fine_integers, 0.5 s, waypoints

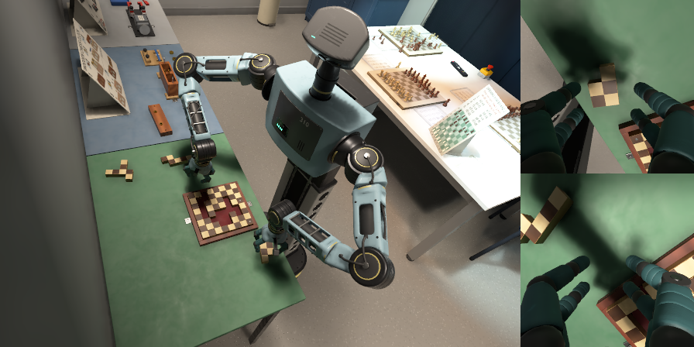R 304 -243 71, -7 -27 -96, -59 79 -18, 41, tips 19 -28 131, 19 29 132, -19 28 131, -19 -31 132. L 253 169 83, 0 1 -100, 79 -61 -1, 61, tips 19 39 131, 19 -38 131, -19 -38 131, -19 38 131. Base. Camera 737 450 1101, -49 -42 -76, -79 59 18
30365,-24254,7120,9113,-28283,3510,4089,1854,-2764,13141,1857,2945,13157,-1857,2814,13123,-1857,-3069,13176,25273,16890,8315,-28088,-13809,-19,6052,1857,3856,13129,1857,-3816,13092,-1857,-3812,13089,-1857,3840,13116,0,0,0

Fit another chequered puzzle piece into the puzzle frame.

30382,-38268,5627,-2149,-31331,74,3487,1854,-2564,13141,1857,2601,13147,-1857,2588,13113,-1857,-2587,13167,23519,15407,5690,-26960,-15994,102,6095,1857,3875,13130,1857,-3762,13129,-1857,-3851,13087,-1857,3867,13115,-15,-2,-1
